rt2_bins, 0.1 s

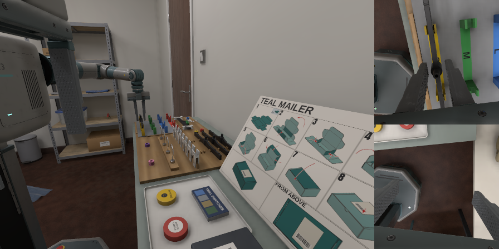R 456 -392 277, 0 0 -100, 0 -100 0, 128. L 379 492 76, 0 0 -100, 97 24 0, 30. Base. Camera 612 -589 352, 5 96 -29, 100 -6 -3

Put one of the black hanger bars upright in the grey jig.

0 128 128 128 128 128 128 0 128 128 130 128 128 128 195 128 128 128
